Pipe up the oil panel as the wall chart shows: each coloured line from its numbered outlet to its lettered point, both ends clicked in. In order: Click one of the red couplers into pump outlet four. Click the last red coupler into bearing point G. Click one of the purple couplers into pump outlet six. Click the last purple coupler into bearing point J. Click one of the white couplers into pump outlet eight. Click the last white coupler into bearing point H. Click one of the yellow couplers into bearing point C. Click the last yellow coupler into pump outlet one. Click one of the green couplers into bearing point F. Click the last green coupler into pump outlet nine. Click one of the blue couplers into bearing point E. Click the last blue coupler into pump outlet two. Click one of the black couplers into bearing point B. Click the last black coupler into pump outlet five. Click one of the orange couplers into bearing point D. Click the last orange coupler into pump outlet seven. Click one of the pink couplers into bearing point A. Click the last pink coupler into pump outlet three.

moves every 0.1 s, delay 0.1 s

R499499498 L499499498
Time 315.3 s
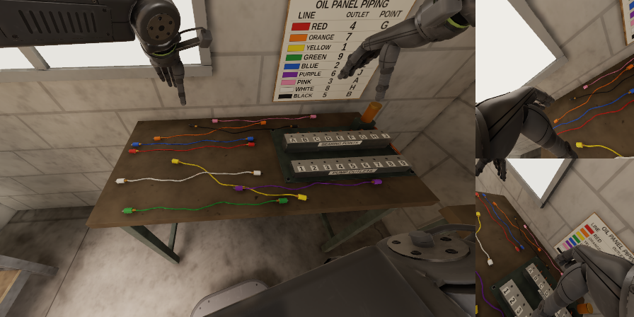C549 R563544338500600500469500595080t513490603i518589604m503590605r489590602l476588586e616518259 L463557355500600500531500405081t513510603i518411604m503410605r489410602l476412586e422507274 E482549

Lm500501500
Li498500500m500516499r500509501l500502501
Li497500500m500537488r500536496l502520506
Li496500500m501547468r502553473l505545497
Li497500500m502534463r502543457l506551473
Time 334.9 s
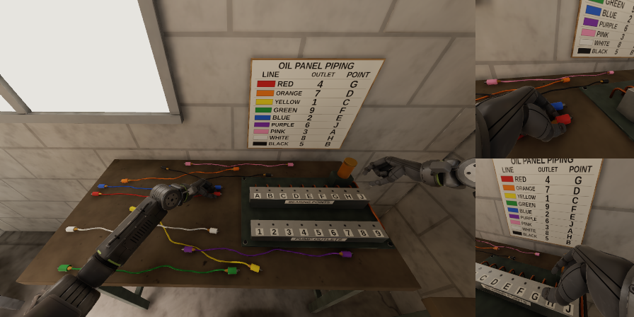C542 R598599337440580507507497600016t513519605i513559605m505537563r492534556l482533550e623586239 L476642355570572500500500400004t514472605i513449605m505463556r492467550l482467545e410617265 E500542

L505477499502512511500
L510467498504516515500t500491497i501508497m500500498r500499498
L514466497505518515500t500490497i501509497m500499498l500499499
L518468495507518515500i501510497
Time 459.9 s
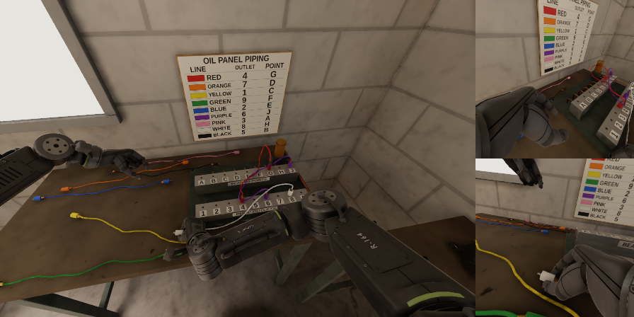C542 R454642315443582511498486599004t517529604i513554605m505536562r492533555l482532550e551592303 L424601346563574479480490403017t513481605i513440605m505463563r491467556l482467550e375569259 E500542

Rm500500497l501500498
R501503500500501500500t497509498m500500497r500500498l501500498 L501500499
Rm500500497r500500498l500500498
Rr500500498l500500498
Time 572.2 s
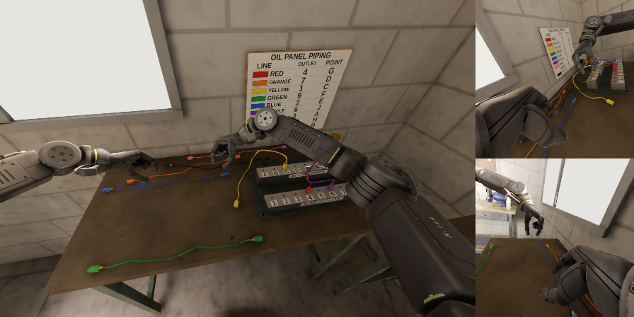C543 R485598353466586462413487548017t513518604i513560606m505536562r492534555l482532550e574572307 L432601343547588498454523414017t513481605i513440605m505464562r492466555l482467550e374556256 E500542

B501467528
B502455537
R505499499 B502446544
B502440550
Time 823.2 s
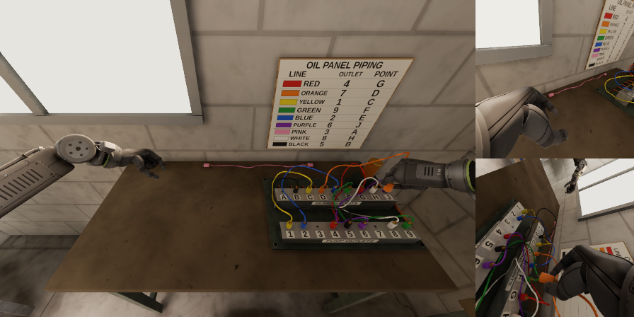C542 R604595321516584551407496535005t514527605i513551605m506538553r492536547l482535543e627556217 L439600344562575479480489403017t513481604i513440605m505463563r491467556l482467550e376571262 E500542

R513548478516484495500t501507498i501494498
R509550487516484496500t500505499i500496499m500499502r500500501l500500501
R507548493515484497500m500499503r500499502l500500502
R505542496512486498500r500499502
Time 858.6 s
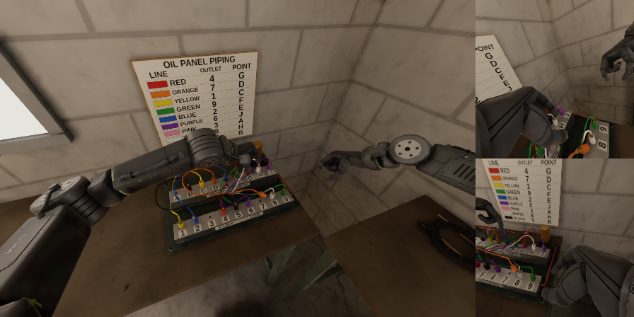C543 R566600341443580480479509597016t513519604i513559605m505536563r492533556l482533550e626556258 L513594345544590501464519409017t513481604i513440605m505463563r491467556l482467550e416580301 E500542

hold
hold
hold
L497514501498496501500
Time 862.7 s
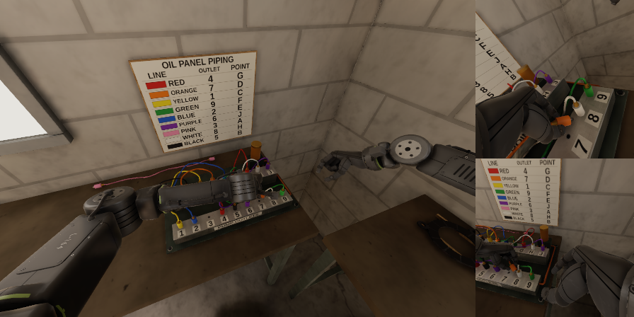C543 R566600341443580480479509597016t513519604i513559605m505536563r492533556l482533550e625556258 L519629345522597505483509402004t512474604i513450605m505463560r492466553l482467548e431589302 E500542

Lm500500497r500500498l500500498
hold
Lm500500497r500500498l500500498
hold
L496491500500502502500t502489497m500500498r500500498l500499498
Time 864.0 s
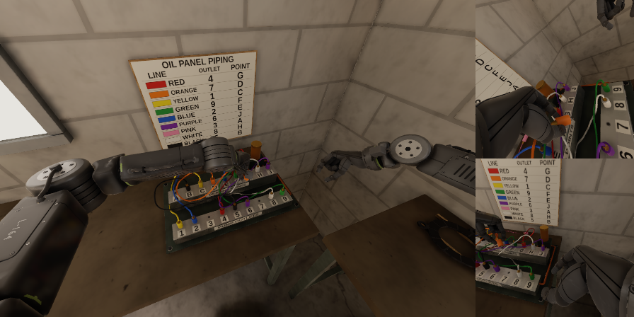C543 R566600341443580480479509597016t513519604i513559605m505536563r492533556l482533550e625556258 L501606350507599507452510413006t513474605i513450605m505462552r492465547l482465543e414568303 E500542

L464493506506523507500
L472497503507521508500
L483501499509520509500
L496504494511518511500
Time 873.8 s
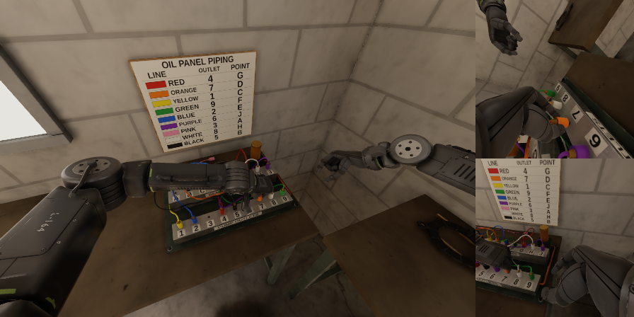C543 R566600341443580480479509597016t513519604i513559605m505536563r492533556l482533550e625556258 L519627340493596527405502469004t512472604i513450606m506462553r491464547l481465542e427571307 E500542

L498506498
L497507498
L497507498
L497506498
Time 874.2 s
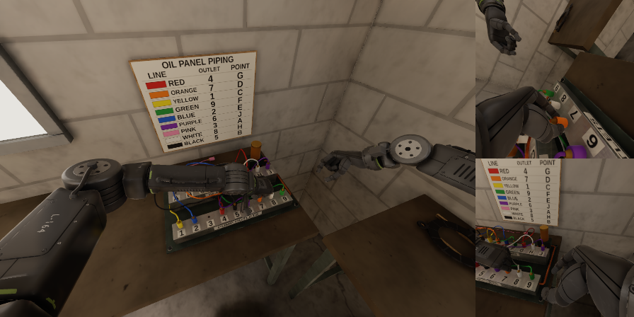C542 R566600341443580480479509597016t513519604i513559605m505536563r492533556l482533550e625556258 L519628340494596527405503469003t511471604i513449606m506462553r491464547l481465542e427573307 E500542

hold
hold
Li505525489m500500499
hold
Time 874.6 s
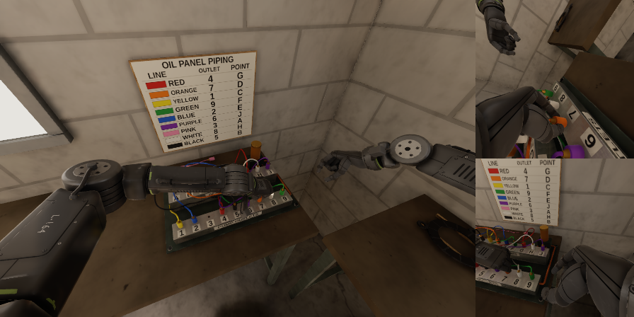C542 R566600341443580480479509597016t513519604i513559605m505536563r492533556l482533550e625556259 L519628340494596527405503469003t511471604i513449606m506462553r491464547l481465542e427573307 E500542

hold
hold
hold
hold
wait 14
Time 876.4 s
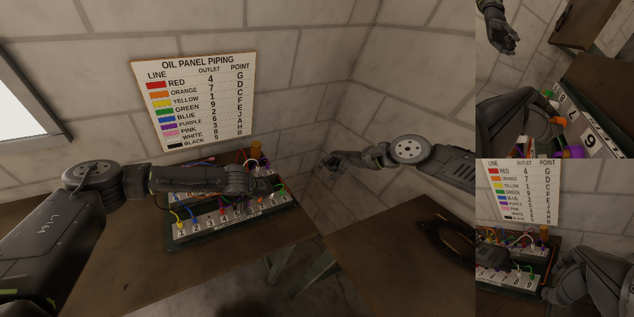C542 R565600341443580480479509597016t513519604i513559605m505536563r492533556l482533550e625556258 L519628340494596527405503469003t511471604i513449606m506462552r491464547l481465542e427573307 E500542

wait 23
L497506499t505475489i506528486m500500501
L496508499t506467482i508536478
L495510499t506466481i508537477
L494511499
L494511499
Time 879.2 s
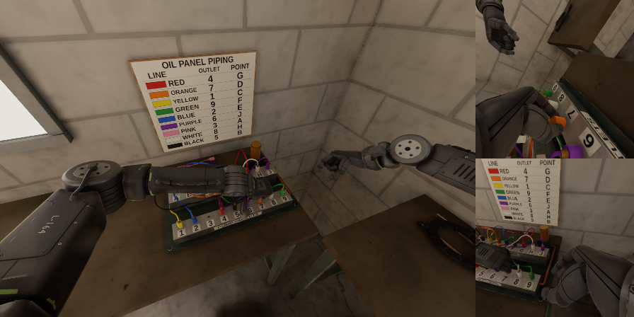C542 R565600341443580480479509597016t513519604i513559605m505536563r492533556l482533550e625556259 L518629340494596527405503469002t510470603i513449606m506462553r491464547l481465542e426574307 E500542

L494509500
hold
hold
hold
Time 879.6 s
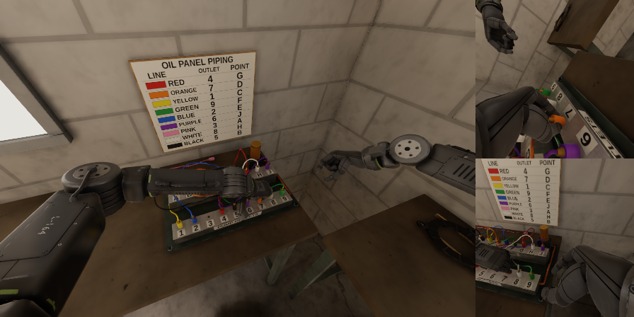C542 R565600341443580480479509597016t513519604i513559605m505536563r492533556l482533550e625556259 L518630340494596527405503469001t509468602i513447606m506462553r491464547l481465542e426574307 E500542

L496503499
L497500499
L498497499
L498496499
L498496499
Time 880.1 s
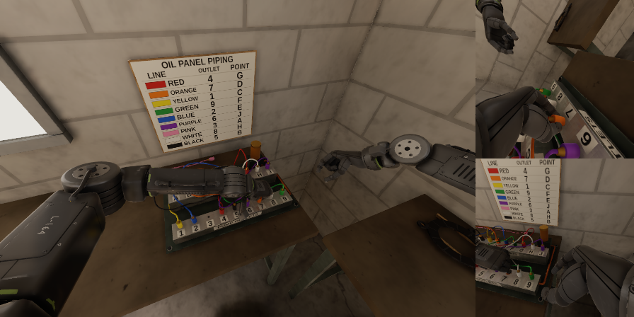C543 R565600341443580480479509597016t513519604i513559605m505536563r492533556l482533550e625556258 L518630339494596527405503469001t510468603i513446606m506462553r491464547l481465542e426574307 E500542

Li508540475m500500499
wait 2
Lt506472485i507537479m500500501r500500501l500501501
Lt504487495i503522491m500501504r500501503l500500502
L497496498t503506501i500501498m500501507r501502507l501502505
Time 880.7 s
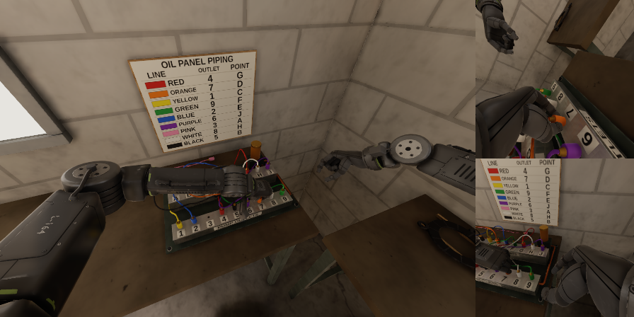C543 R565600341443580480479509597016t513519604i513559605m505536563r492533556l482533550e625556258 L518629339494596527405502469002t510469603i514447606m506462553r491464547l481465543e426573306 E500542

Lt502512501i499493499m500501507r500501504
Lt502514501i496492499m499500507r500500503l500501503
Lt500509501i497494499m499500506r500500503
Li498498500r500500504l500500501
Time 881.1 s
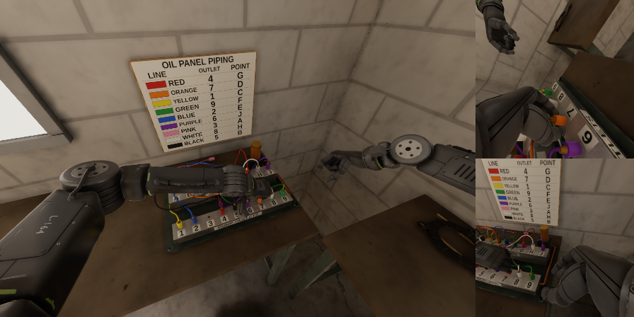C542 R566600341443580480479509597016t513519604i513559605m505536563r492533556l482533550e625556258 L518629339493596527405502469016t513480604i514440605m505464562r491466553l482467548e426573307 E500542

Lt499500500i499500500r500500504l500500501
L500495499t500499500i500501500r500500503
L499486498500499499500l501500501
L498472498499497498500i500501500l501501502
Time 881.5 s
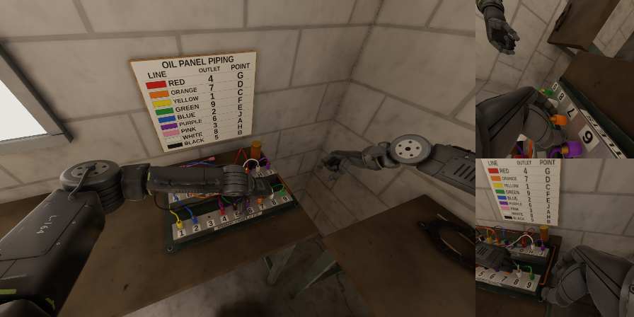C543 R566600341443580480479509597016t513519604i513559605m505536563r492533556l482533550e625556258 L518628339493596527405502469018t512481604i513439605m505464564r492466557l481467549e426572307 E500542

L496458500498494497500i500501500m500500499r500500499
L489447508496490495500e489472501
L480443518495484492500r500500498
L470448531494478488500m500500499
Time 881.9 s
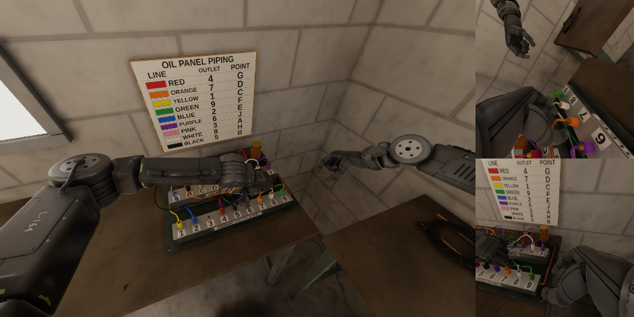C543 R566600341443580480479509597016t513519604i513559605m505536563r492533556l482533550e625556258 L516614340495597524408505461017t513481604i513440605m505464564r492466557l482468550e422565307 E500542

L461460543494474484500
L455475552495472482500
L451488557496471481500
L449498558497470481500
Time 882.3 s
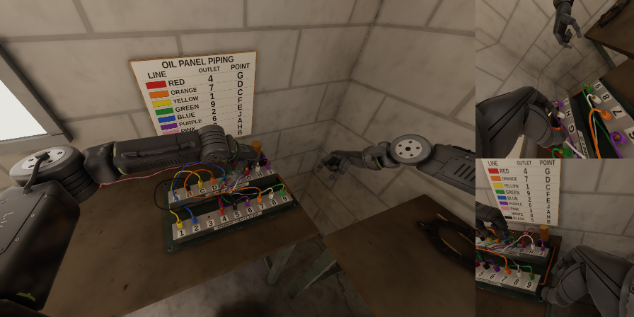C542 R566600341443580480479509597016t513519604i513559605m505536563r492533556l482533550e625556258 L504602355507598517425516436017t513481604i513440605m505464563r492466556l482468550e413564303 E500542

L447504557498470481500e482515488
L445510555498471481500e485515489
L443514552498471481500
L441520548497471480500
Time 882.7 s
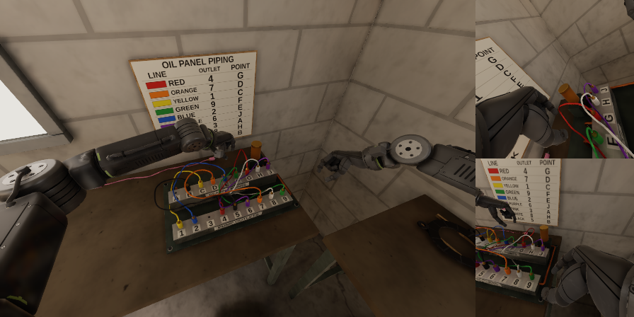C543 R566600341443580480479509597016t513519604i513559605m505536563r492533556l482533550e625556258 L487603374523596518456527414017t513481604i513440605m505464563r492466556l482468550e407569299 E500542

L441525543496472478500
L442532538496472477500
L447539533497473476500
L456543528499474478500
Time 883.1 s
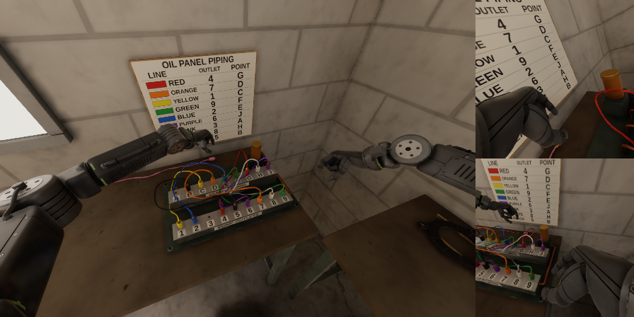C543 R566600341443580480479509597016t513519604i513559605m505536563r492533556l482533550e625556258 L471610387537590522488528405017t513481604i513440605m505464563r492466556l482468550e405575296 E500542

L469545523501477480500
L482542517502481485500
L493536511503485489500
L499529507503489493500
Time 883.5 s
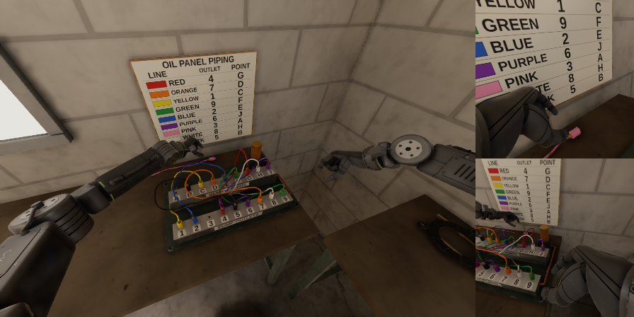C543 R566600341443580480479509597016t513519604i513559605m505536563r492533556l482533550e625556258 L459625397551579535523526406017t513481604i513440605m505464563r492466556l482468550e409590293 E500542

L502522504503492495500
L503515501
L502508500
hold
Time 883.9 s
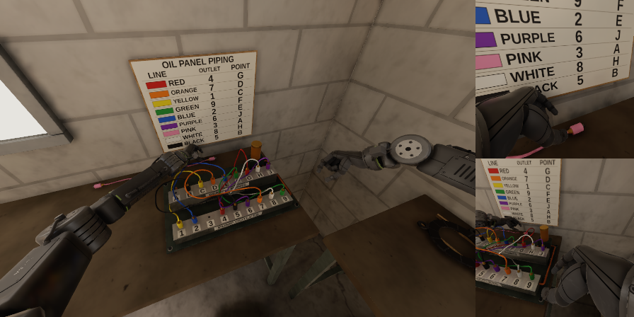C543 R566600341443580480479509597016t513519604i513559605m505536563r492533556l482533550e625556258 L459631399552575541532527409017t513481604i513440605m505464563r492466556l482468550e413595292 E500542

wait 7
L500499498
hold
hold
hold
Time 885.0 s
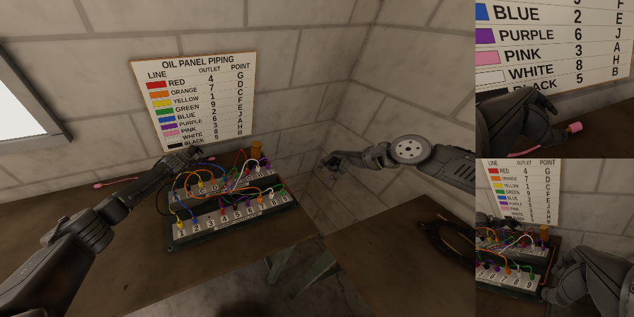C543 R566600341443580480479509597016t513519604i513559605m505536563r492533556l482533550e625556258 L460632399552575542533528410017t513481604i513440605m505464563r492466556l482468550e414596292 E500542

L504506504494500494500t500497500i500502500
L508513509489501489500t500498500i500501500
L513518513488500489500t500493499i500506499m500500498r500500499l500499499
L514520513491500491500t500498500i500503500m500499500r500501500e531482523
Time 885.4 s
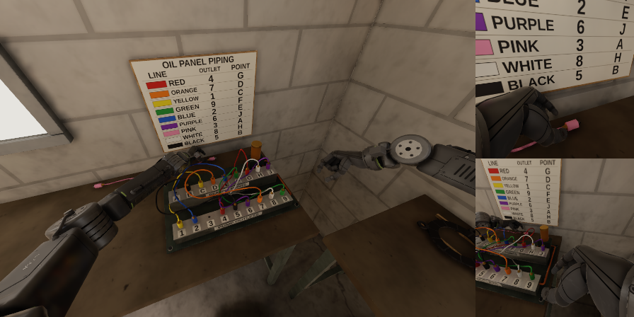C542 R566600341443580480479509597016t513519604i513559605m505536563r492533556l482533550e625556258 L462636402559573534534516407013t513478604i513442605m505464562r492466555l482467550e418593296 E500542

L512519509t500497499i500503499r500500499
L507515505t500501501i500500501m500500501r500500501
L503509501t500499500i500501500r500499500
Lt500494499i500506499m500500498r500500499l500500499
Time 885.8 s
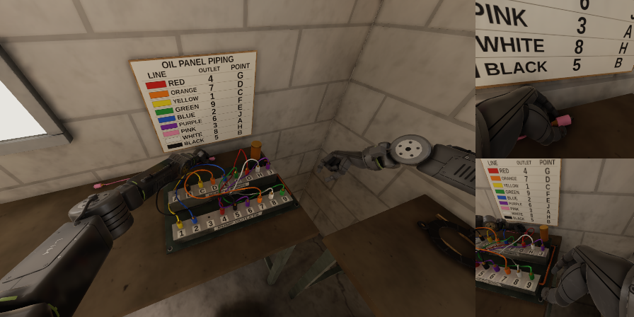C542 R566600341443580480479509597016t513519604i513559605m505536563r492533556l482533550e625556258 L466641405562572531535511407010t514476604i513444605m505464562r492466556l482467549e426590300 E500542

Lt498502500i499500500m501500500r500501500l500501501
Lt497504501m500500501r500500501
Lt496505501m500500501r500500501
Lt496505501i500499500
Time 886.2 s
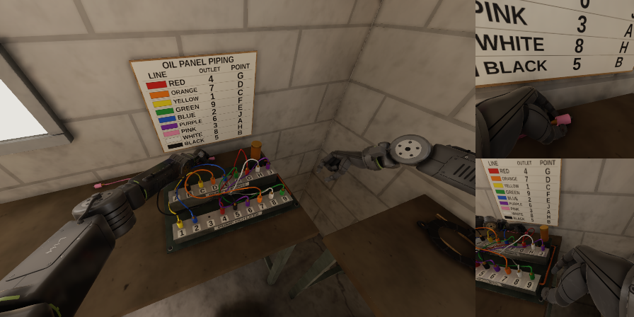C542 R566600341443580480479509597016t513519604i513559605m505536563r492533556l482533550e625556258 L466642405562572531535511407008t515475604i512444605m505464562r492466556l482468550e426590301 E500542

Lt496502501i500502500
Lt497498500i501505500
Lt497497500
Lt497497500i500505500
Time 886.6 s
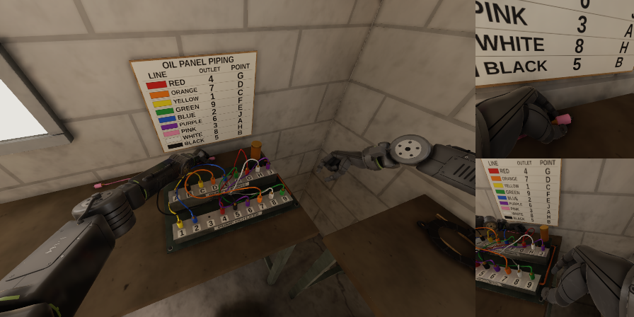C542 R566600341443580480479509597016t513519604i513559605m505536563r492533556l482533550e625556259 L466642405562572531535511407006t515474604i513447605m505464562r492466556l482468550e426590301 E500542

Lt497501500i500502500
Lt498497499i501506498m500500499r500500499l500499499
Lt498492497i502510496m500500497r500500497l501500498
Lt498490497i502511496l501500498
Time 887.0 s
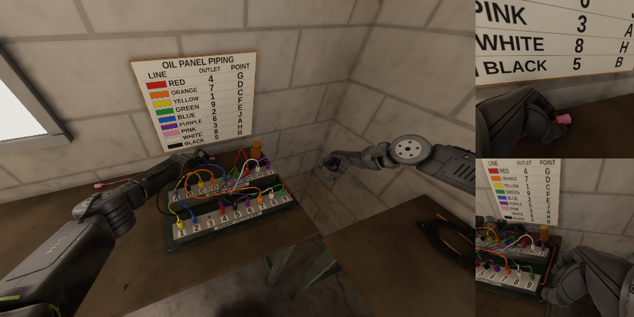C542 R566600341443580480479509597016t513519604i513559605m505536563r492533556l482533550e625556258 L466642405562572531535511407004t516473604i513449605m505463561r492466555l482467549e426590301 E500542

Lm500500497r500500497l501500498
Lm500500497l501500498
Lt498490497r500500498l500500498
Lm500500497r500500498l500500498
hold
Lm500500498r500500498l500500498
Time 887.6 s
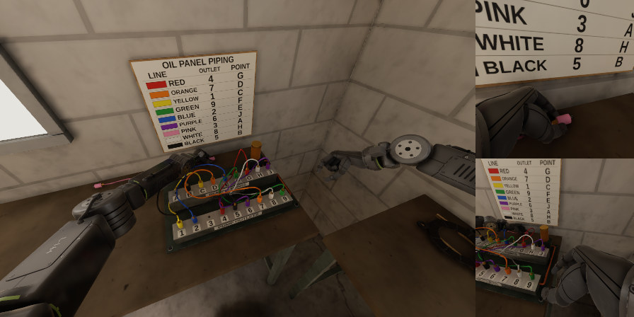C542 R566600341443580480479509597016t513519604i513559605m505536563r492533556l482533550e625556258 L466642405562572531535511407004t516473604i514449605m505463555r492467550l482467546e426590301 E500542

Lm500500498r500500498
L501496494499501502500
L503484487498504505500t498491497i501508497m500499498r500499498l500499499
L503467479498506509500t498494498i501507498
L501451472500509512500t500493498i501508498
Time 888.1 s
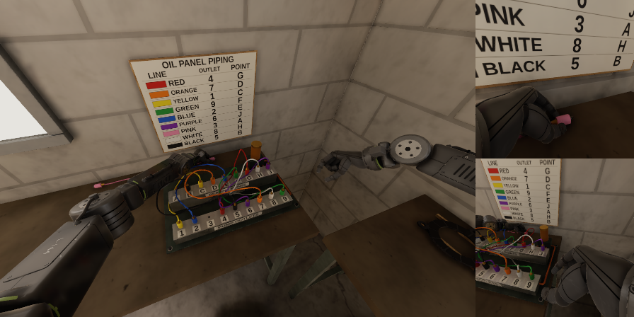C543 R566600341443580480479509597016t513519604i513559605m505536563r492533556l482533550e625556258 L466640402560575529532510406004t514473604i514449605m505463553r492466548l482467544e421589299 E500542

L498441470502510515500t501492498r499499499l500499499
L494436472504511516500e461468493
L490436474505512517500r500499500e464464492
L487440471505512517500r500499500l500499500e465463490
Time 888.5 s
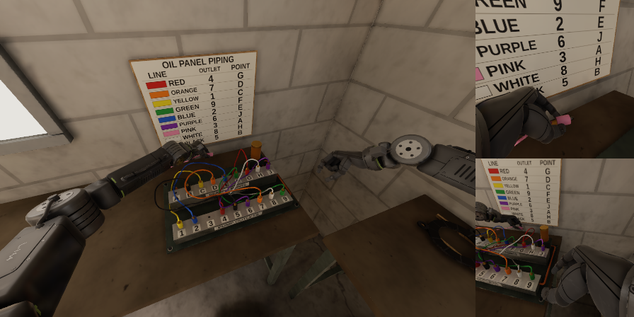C542 R566600341443580480479509597016t513519604i513559605m505536563r492533556l482533550e625556258 L466621394549583525520517404005t514473604i514449605m505462553r491465547l482465543e407580296 E500542

L485446465505513518500
L484452458504513519500
L484458454503514520500
L485464451502514520500
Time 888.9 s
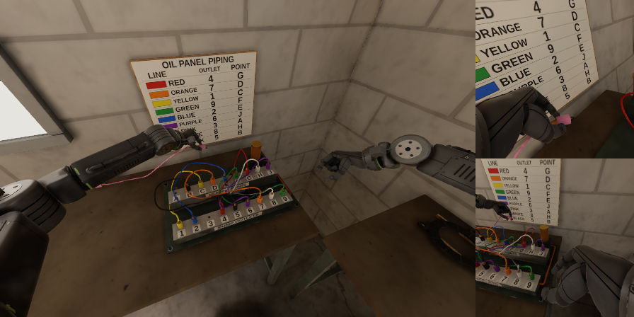C543 R566600341443580480479509597016t513519604i513559605m505536563r492533556l482533550e625556258 L460604383534591524502525403005t514473604i514449605m505462553r492464547l481465543e395570290 E500542

L485470450501513521500
L485475450501513520500
L486480451501513520500
L487485453501513520500
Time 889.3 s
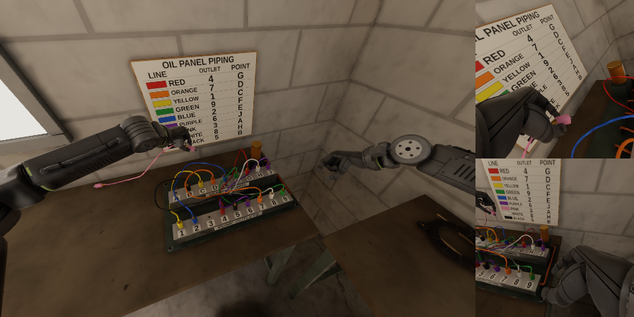C542 R566600341443580480479509597016t513519604i513559605m505536563r492533556l482533550e625556258 L455594367516596523482526405005t514473604i514449605m505462553r492464547l481465543e387563282 E500542

L487491455501513521500
L488496458501513521500t502493498
L489502461501513521500e487489482
L490507463501514520500e488493482
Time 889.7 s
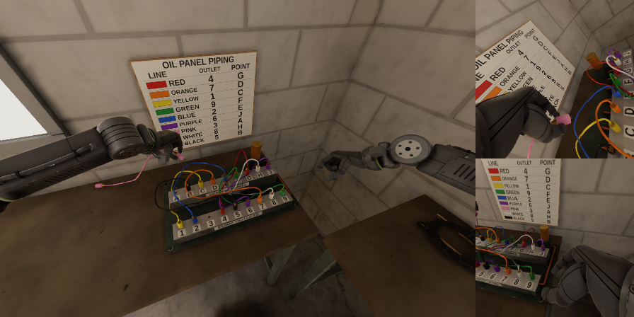C542 R566600341443580480479509597016t513519604i513559605m505536563r492533556l482533550e625556258 L451592354499597524465522409005t515473604i514449605m505462553r492464547l481465543e383560277 E500542

L490512467502514520500e492496485
L491516471503513520500
L491519477505513519500
L492522482506514518500t500494498i500506498
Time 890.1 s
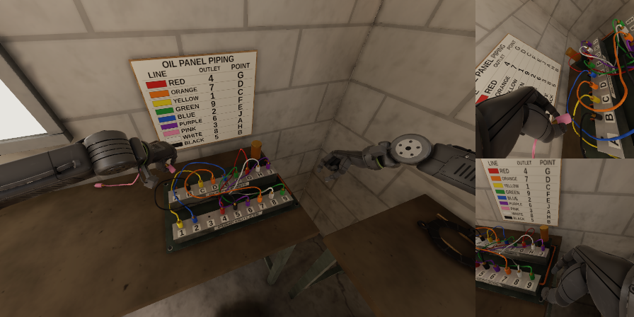C542 R566599341443580480479509597016t513519604i513559605m505536563r492533556l482533550e625556258 L447595343480594528447514416005t516473604i514449605m505462553r492464547l481465543e379558271 E500542

L493524488507514517500i500505498
L493526492508514517500t499497499i500503499m500500502r500500501l501501501
L493527496510514516500m500501503r500500502l501501502
L494528499511515515500r500501502
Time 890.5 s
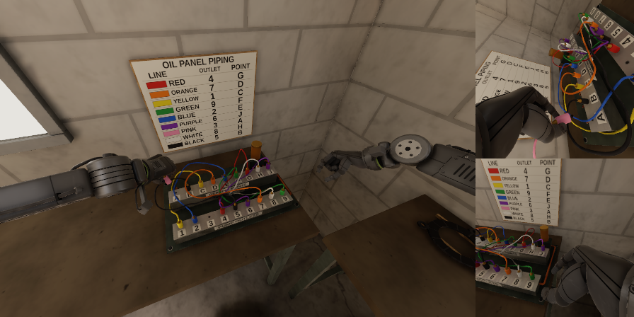C542 R566600341443580480479509597016t513519604i513559605m505536563r492533556l482533550e625556258 L444602339467586539432508427005t516473604i513448605m505462553r492464547l482465543e377561268 E500542

L494528502512514513500m500500502r500501502l500501502
L494528503512513512500
L495525504511512510500
L496520504509510508500
